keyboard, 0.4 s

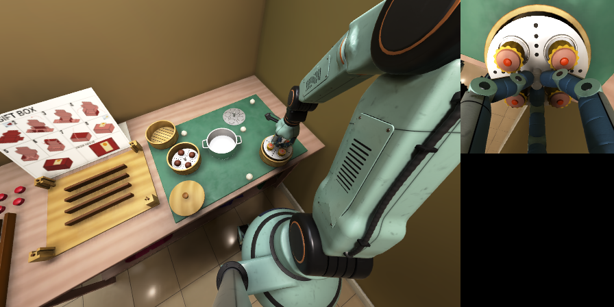R 224 585 380, 0 100 0, 91 0 41, 8, tips 0 -13 146, 11 6 146, -10 6 147. Base. Camera 705, 0 87 49, 100 0 0

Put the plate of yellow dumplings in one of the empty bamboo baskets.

> d1 f21 w1 e1 x8
